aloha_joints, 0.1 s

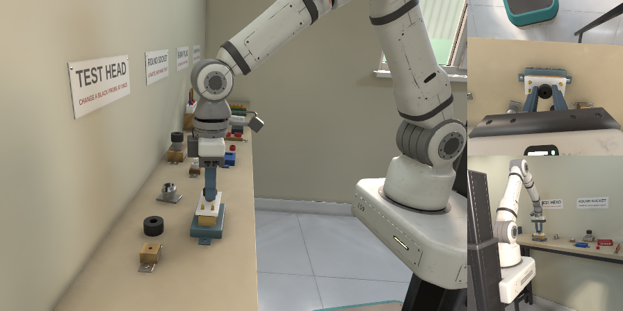R joints -3 28 102 0 51 9, 587 31 81, -1 0 -100, 10 100 0, 27. Torso joints 409. Base. Camera 668 615 378, -20 -92 -35, -98 19 5
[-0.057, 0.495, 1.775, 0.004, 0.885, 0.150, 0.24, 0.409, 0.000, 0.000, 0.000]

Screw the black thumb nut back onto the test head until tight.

[-0.058, 0.497, 1.772, 0.001, 0.884, 0.670, 0.14, 0.409, 0.000, 0.000, 0.000]
